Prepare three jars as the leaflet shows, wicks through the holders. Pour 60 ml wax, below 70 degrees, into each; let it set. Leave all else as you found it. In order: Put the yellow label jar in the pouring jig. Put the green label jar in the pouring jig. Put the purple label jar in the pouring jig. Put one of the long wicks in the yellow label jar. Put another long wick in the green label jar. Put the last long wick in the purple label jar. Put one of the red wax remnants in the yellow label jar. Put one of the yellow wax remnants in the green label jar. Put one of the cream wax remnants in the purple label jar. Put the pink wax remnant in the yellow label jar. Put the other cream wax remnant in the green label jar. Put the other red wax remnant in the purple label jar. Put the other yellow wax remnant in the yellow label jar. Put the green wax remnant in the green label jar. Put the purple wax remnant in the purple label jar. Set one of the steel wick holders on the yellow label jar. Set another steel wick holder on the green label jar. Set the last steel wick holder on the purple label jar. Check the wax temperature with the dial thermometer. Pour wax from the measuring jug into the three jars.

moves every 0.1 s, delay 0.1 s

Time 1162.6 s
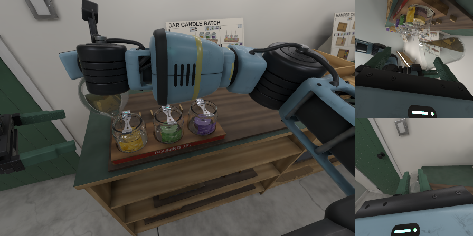C542 R440534352442518579581500559022e548531315 L441556308576524561437500578108e361546207 E484542

hold
hold
hold
hold
hold
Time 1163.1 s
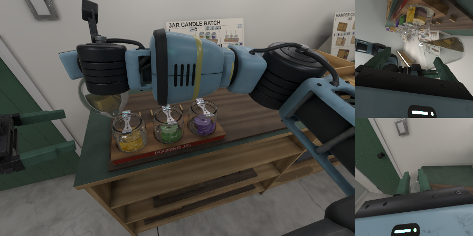C542 R440534352442518579581500559022e548531315 L441556308576524561437500578108e361546207 E484542

hold
hold
hold
hold
hold
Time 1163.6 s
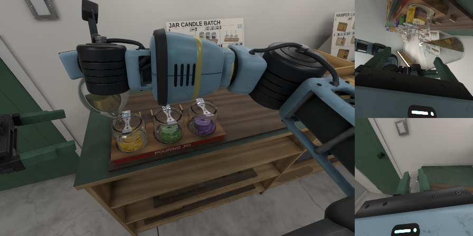C542 R440534352442518579581500559022e548531315 L441556308576524561437500578108e361546207 E484542

hold
R499501501499500499500
R498503502497500498500e498495499
R497504504496500497500e496493499
R496504505496500497500
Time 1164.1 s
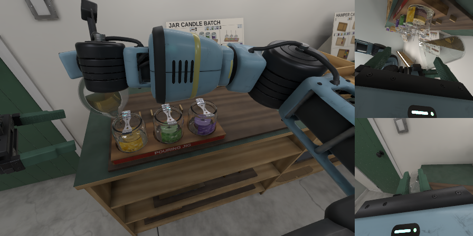C542 R440535352442522579581500559022e548530315 L441556308576524561437500578108e361546207 E484542

R495504505496500497500
R496504505495500497500
R497503504496500497500
R498502503497500498500
hold
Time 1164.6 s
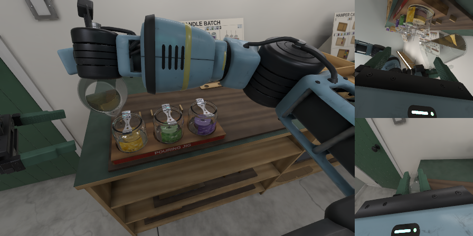C542 R438538355444531577581500559022e545529314 L441556308576524561437500578108e361546207 E484542

hold
R500499500
hold
hold
hold
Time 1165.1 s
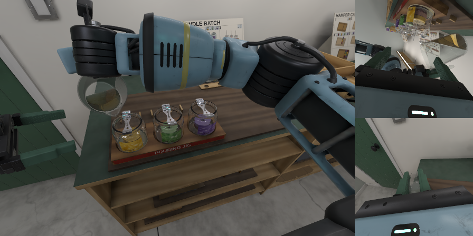C542 R437538356444532576581500559022e544529314 L441556308576524561437500578108e361546207 E484542

hold
hold
hold
hold
hold
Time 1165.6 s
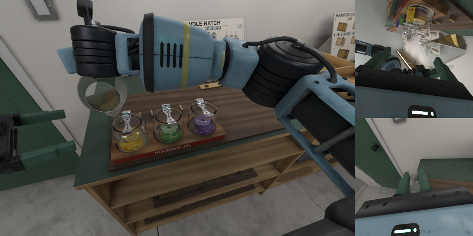C542 R437538356444532576581500559022e544529314 L441556308576524561437500578108e361546207 E484542

hold
hold
hold
hold
hold
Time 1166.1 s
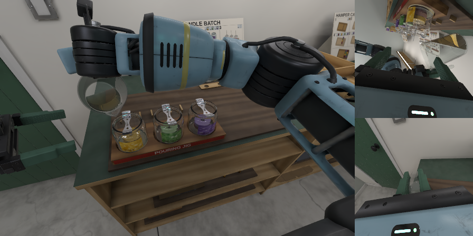C542 R437538356444532576581500559022e544529314 L441556308576524561437500578108e361546207 E484542

hold
hold
hold
hold
hold
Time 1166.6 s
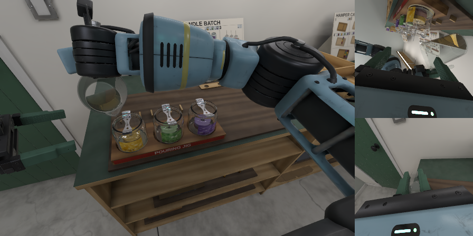C542 R437538356444532576581500559022e544529314 L441556308576524561437500578108e361546207 E484542

hold
R501499499
R501498498501500501500
R502497496503500502500
R503497495504500502500
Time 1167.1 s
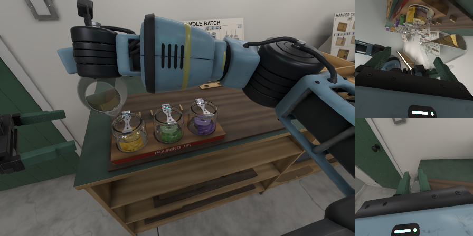C542 R438537355444530577581500559022e545529314 L441556308576524561437500578108e361546207 E484542

R504496495504500502500
R504495496503500503500
R504495496503500503500
R503495496503500502500
R502495496503500502500
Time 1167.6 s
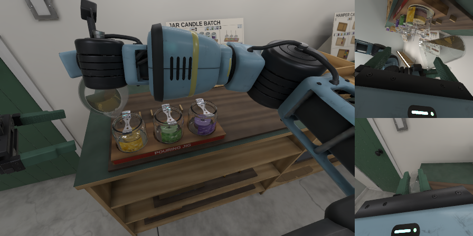C542 R440536353442523579581500559022e547530315 L441556308576524561437500578108e361546207 E484542

R502496497503500502500
hold
R501498499
hold
R500498499501500501500
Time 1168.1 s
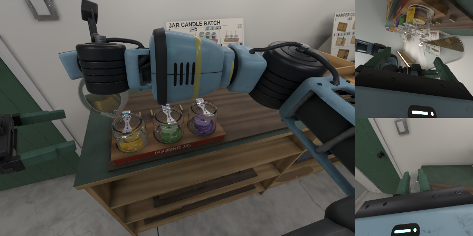C542 R440534352442519579581500559022e548531315 L441556308576524561437500578108e361546207 E484542

hold
hold
hold
hold
hold
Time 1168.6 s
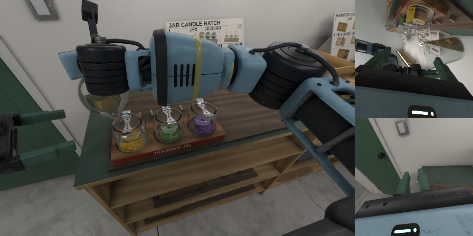C542 R440534352442518579581500559022e548531315 L441556308576524561437500578108e361546207 E484542

hold
hold
hold
hold
hold
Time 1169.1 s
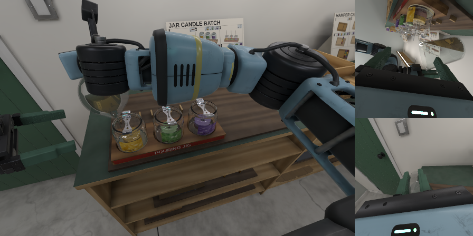C542 R440534352442518579581500559022e548531315 L441556308576524561437500578108e361546207 E484542

hold
hold
R500501501499500499500
R498503503497500498500
R497504504496500497500e496494499
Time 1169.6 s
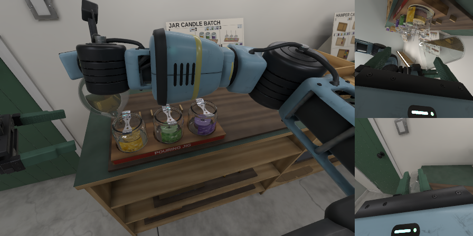C542 R440535352442520579581500559022e548531315 L441556308576524561437500578108e361546207 E484542

R496504505496500497500e495494499
R495504505496500497500e495494497
R496504505495500497500e494497498
R497503504496500497500
R498502503497500498500
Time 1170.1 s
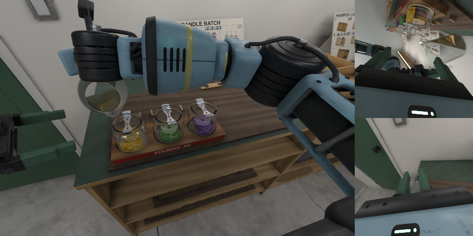C542 R438537355444530577581500559022e545528314 L441556308576524561437500578108e361546207 E484542

hold
hold
R500499500
hold
hold
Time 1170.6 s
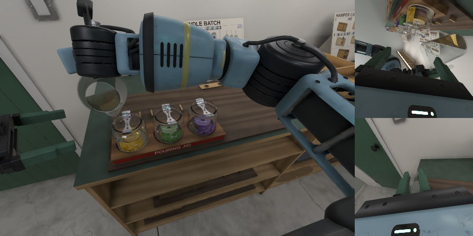C542 R438538356444532577581500559022e544528314 L441556308576524561437500578108e361546207 E484542

hold
hold
hold
hold
hold
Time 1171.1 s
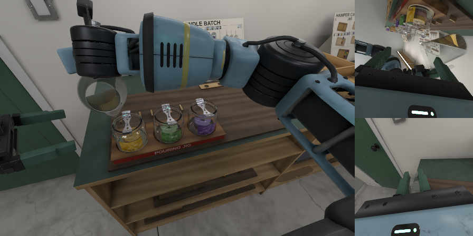C542 R438538356444532577581500559022e544528314 L441556308576524561437500578108e361546207 E484542

hold
hold
hold
hold
hold
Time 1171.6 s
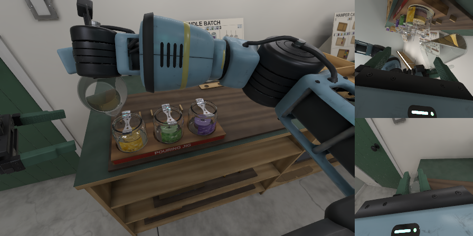C542 R438538356444532577581500559022e544528314 L441556308576524561437500578108e361546207 E484542

hold
hold
hold
hold
hold
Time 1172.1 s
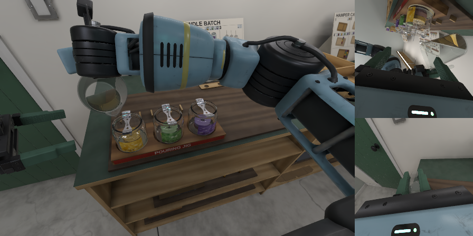C542 R438538356444532577581500559022e544528314 L441556308576524561437500578108e361546207 E484542

hold
hold
hold
hold
hold
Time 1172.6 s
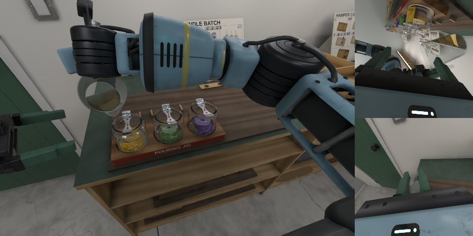C542 R438538356444532577581500559022e544528314 L441556308576524561437500578108e361546207 E484542

hold
hold
hold
hold
hold
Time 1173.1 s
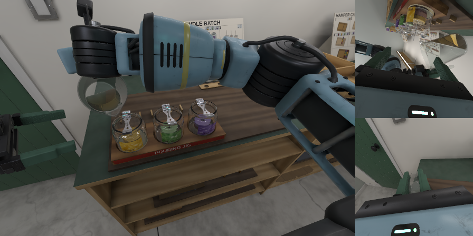C542 R438538356444532577581500559022e544528314 L441556308576524561437500578108e361546207 E484542

hold
hold
hold
hold
hold
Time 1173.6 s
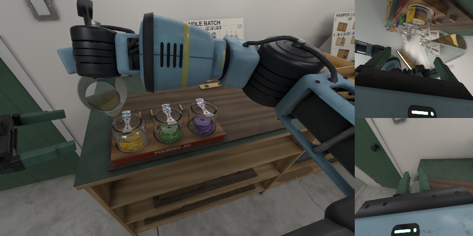C542 R438538356444532577581500559022e544528314 L441556308576524561437500578108e361546207 E484542

hold
hold
hold
hold
hold
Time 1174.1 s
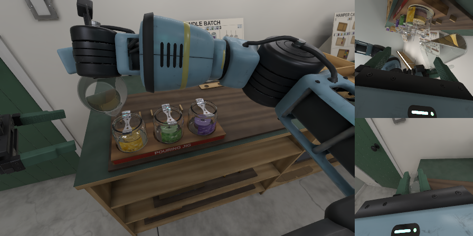C542 R438538356444532577581500559022e544528314 L441556308576524561437500578108e361546207 E484542

hold
hold
hold
hold
hold
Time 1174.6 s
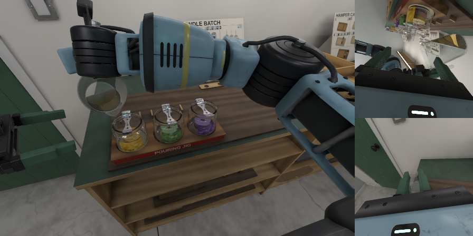C542 R438538356444532577581500559022e544528314 L441556308576524561437500578108e361546207 E484542

hold
hold
hold
hold
hold
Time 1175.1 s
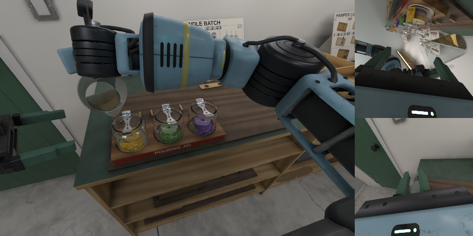C542 R438538356444532577581500559022e544528314 L441556308576524561437500578108e361546207 E484542

hold
hold
hold
hold
hold
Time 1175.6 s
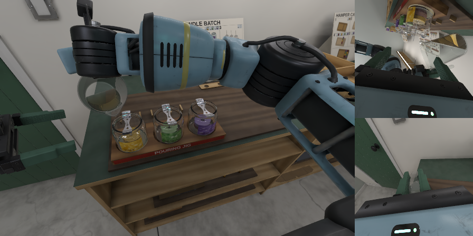C542 R438538356444532577581500559022e544528314 L441556308576524561437500578108e361546207 E484542

hold
hold
hold
hold
hold
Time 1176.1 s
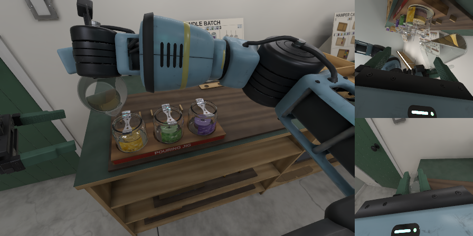C542 R438538356444532577581500559022e544528314 L441556308576524561437500578108e361546207 E484542

R501499499
R501498498501500501500
R502497496503500502500
R503496495504500502500
R504496495504500502500
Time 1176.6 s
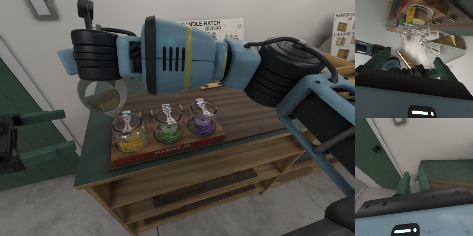C542 R438537354443529577581500559022e545529314 L441556308576524561437500578108e361546207 E484542

R504495496503500503500
R504495496503500503500
R503495495504500503500
R502496496504500502500
R502496497503500502500
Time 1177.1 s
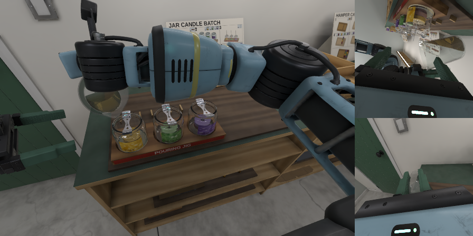C542 R440535352442520579581500559022e548530315 L441556308576524561437500578108e361546207 E484542

hold
hold
hold
hold
hold
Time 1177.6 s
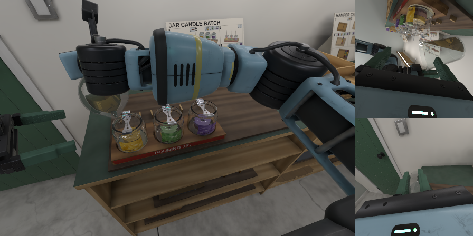C542 R440534352442518579581500559022e548530315 L441556308576524561437500578108e361546207 E484542

hold
hold
hold
hold
hold
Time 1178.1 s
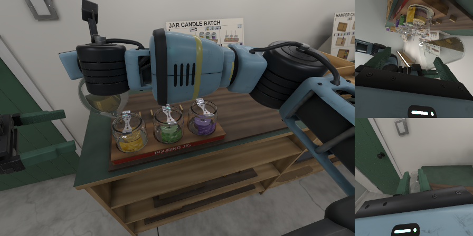C542 R440534352442518579581500559022e548530315 L441556308576524561437500578108e361546207 E484542

hold
hold
hold
hold
hold
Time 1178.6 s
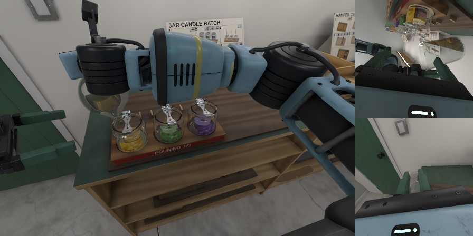C542 R440534352442518579581500559022e548530315 L441556308576524561437500578108e361546207 E484542

hold
R499501501499500499500
R498503503497500498500
R497504504496500497500
R496504505496500497500
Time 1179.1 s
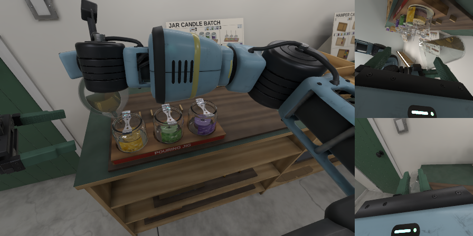C542 R440535353443522579581500559022e548530315 L441556308576524561437500578108e361546207 E484542

R495504505496500497500e495495499
R496504505495499497500e495495499
R497503504496500497500e496496497
R498503503497500498500e496498499
Re499497499
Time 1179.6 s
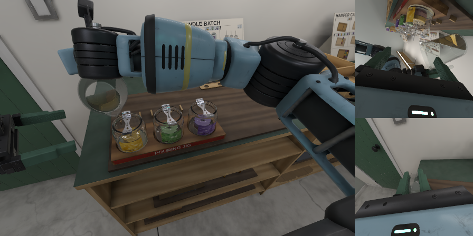C542 R438538355444531577581500559022e545528314 L441557308576524561437500578108e361546207 E484542

hold
hold
R500498500
hold
hold
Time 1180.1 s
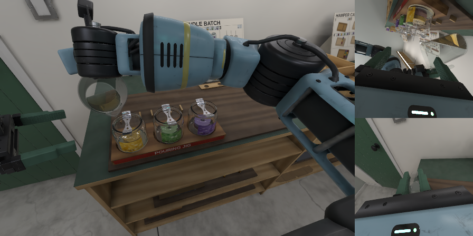C542 R437538356444532576581500559022e545528314 L441557308576524561437500578108e361546207 E484542

hold
hold
hold
hold
hold
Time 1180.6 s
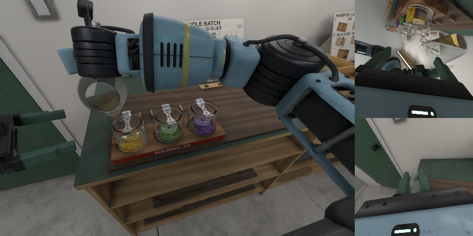C542 R437538356444532576581500559022e545528314 L441557308576524561437500578108e361546207 E484542

hold
hold
hold
hold
hold
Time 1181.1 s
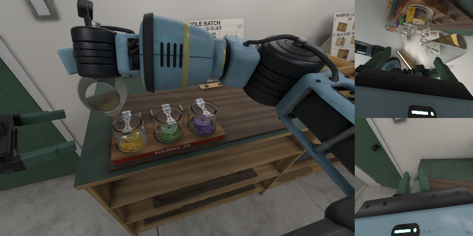C542 R437538356444532576581500559022e545528314 L441557308576524561437500578108e361546207 E484542

hold
hold
hold
hold
hold
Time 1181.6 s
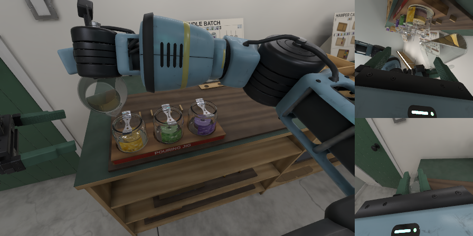C542 R437538356444532576581500559022e545528314 L441557308576524561437500578108e361546207 E484542

hold
hold
hold
hold
hold
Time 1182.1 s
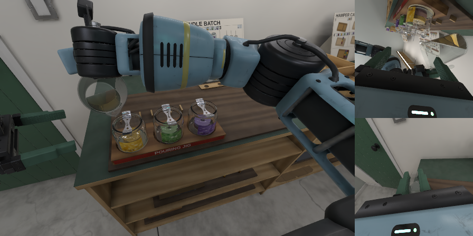C542 R437538356444532576581500559022e545528314 L441557308576524561437500578108e361546207 E484542

hold
hold
hold
R500495500
R501491500
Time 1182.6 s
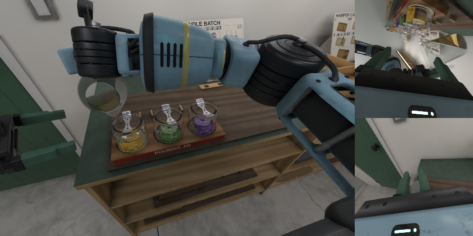C542 R437538356444532576581500559022e545528314 L441557308576524561437500578108e361546207 E484542

R506486501
R511485503 L502500500
R519487505501500500500 L510500503
R526492507501500501500 L521500506
R532499508502500501500 L532499509
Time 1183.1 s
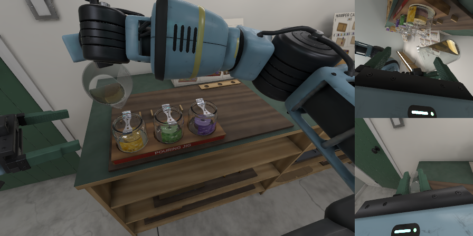C542 R443532357444531577581500559022e549525314 L444557309576524561437500578108e362546208 E484542

R534505509502500501500 L538499511
R527506507e527504503 L533500509e507478530
R519504505500500501500e519500501 L525500507e507475524
R514502503 L520500506
R513502503501500500500 L519500505
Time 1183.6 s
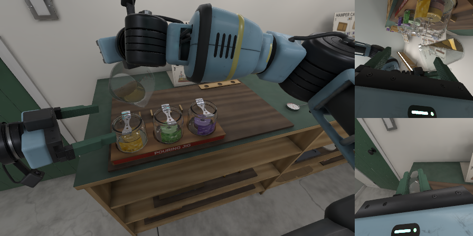C542 R457534361443529577581500559022e563528316 L460556313576524561437500578108e365537223 E484542

R514502503 L518500504499501500500
R514503503501500501500e508502501 L516500504500500500500e503519514
R512502503 L512500504
R510503503 L504500504
R507501502
